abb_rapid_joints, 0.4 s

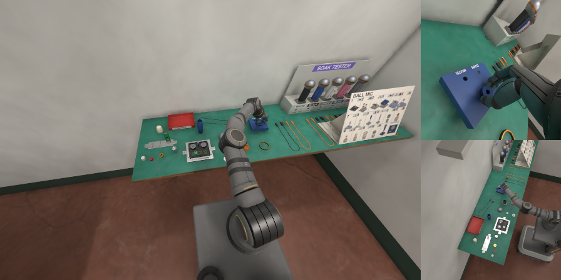R joints -8 82 -74 54 47 54 48, 597 -289 832, 0 0 -100, 16 -99 0, 20, tips 13 23 104, 20 56 105, 6 56 105. Torso joints 503. Base. Camera 15 144 1470, 62 -12 -78, -18 -98 0
MoveAbsJ [-7.8,81.8,-73.8,53.5,46.7,54.4,47.9], vmax, fine, tool0;
g_MoveTo 20.4;
Set_thumb [12.6,22.6,103.9];
Set_index [20.3,55.5,105.4];
Set_middle [5.6,55.8,104.7];
Set_torso [503.3];
Set_base [0.0,0.0,0.0];

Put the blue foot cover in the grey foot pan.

MoveAbsJ [-8.7,80.9,-73.6,55.1,46.8,53.7,46.3], vmax, fine, tool0;
g_MoveTo 5.6;
Set_thumb [14.0,37.1,99.8];
Set_index [19.0,47.6,103.3];
Set_middle [5.4,50.4,103.0];
